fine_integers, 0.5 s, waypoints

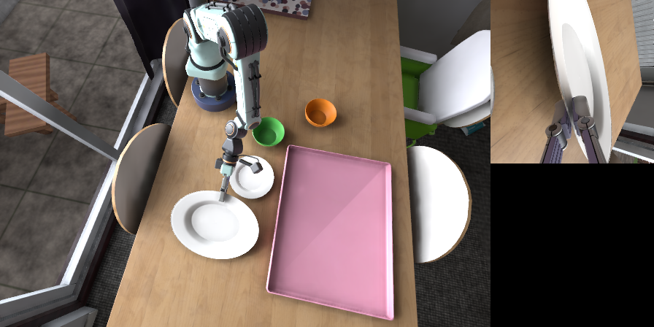R 130 -396 828, -5 -80 -59, -3 -59 80, 3. Camera 217 -499 1466, -6 32 -95, 98 20 0
13014,-39639,82799,22070,-660,-362,292

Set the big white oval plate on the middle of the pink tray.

28535,-37048,88029,21408,502,267,0
